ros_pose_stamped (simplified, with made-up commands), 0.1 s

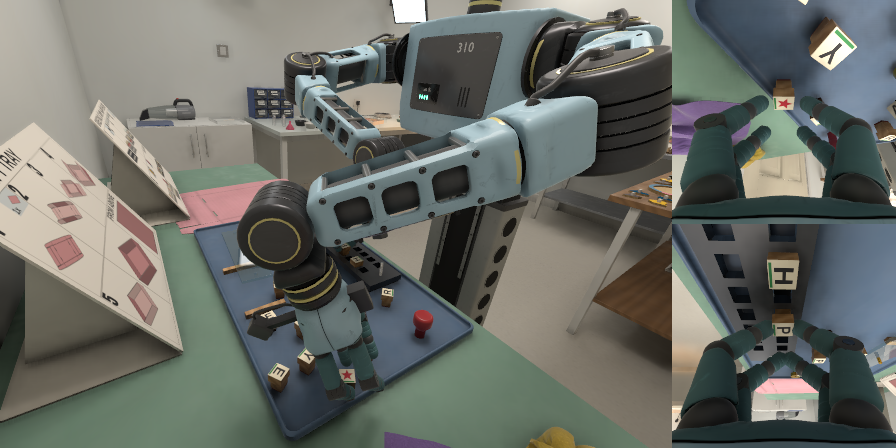R 347 -11 54, 2 -42 -91, 100 4 0, 14, tips 19 -16 130, 19 14 131, -19 6 127, -19 -4 127. L 495 273 46, -37 20 -91, -49 -87 0, 30, tips 18 23 131, 19 -23 131, -19 -22 131, -19 22 131. Base. Camera 671 471 374, -49 -75 -44, -85 52 6
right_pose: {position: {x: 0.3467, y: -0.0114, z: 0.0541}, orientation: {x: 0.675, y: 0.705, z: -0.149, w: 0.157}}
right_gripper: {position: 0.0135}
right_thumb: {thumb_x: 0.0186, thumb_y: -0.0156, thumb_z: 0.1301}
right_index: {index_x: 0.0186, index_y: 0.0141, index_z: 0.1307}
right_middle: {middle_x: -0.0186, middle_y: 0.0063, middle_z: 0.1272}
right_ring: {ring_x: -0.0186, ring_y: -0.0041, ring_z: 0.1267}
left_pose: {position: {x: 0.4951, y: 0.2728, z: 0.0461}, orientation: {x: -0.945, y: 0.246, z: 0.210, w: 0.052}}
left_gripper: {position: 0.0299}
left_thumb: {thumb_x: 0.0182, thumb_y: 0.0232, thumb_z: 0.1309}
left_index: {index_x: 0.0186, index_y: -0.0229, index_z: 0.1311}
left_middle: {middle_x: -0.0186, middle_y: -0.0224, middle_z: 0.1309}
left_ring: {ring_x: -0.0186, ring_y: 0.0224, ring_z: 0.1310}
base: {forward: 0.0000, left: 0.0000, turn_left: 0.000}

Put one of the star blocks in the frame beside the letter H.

right_pose: {position: {x: 0.3464, y: -0.0122, z: 0.0497}, orientation: {x: 0.675, y: 0.705, z: -0.149, w: 0.157}}
right_gripper: {position: 0.0000}
right_thumb: {thumb_x: 0.0186, thumb_y: 0.0014, thumb_z: 0.1231}
right_index: {index_x: 0.0186, index_y: -0.0169, index_z: 0.1117}
right_middle: {middle_x: -0.0186, middle_y: -0.0116, middle_z: 0.1162}
right_ring: {ring_x: -0.0186, ring_y: 0.0134, ring_z: 0.1163}
left_pose: {position: {x: 0.4951, y: 0.2731, z: 0.0440}, orientation: {x: -0.945, y: 0.246, z: 0.209, w: 0.053}}
left_gripper: {position: 0.0300}
left_index: {index_x: 0.0186, index_y: -0.0229, index_z: 0.1302}
left_middle: {middle_x: -0.0186, middle_y: -0.0221, middle_z: 0.1311}
left_ring: {ring_x: -0.0186, ring_y: 0.0227, ring_z: 0.1311}
base: {forward: -0.0001, left: -0.0001, turn_left: 0.000}
